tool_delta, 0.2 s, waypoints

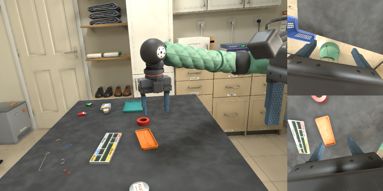R 25 274 677, -1 100 0, 98 1 21, 70. L 213 155 252, 0 100 0, -6 0 100, 110. Camera 1194, -2 30 95, 100 7 0

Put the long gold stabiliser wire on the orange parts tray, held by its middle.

R499507494499500500500 L501500500
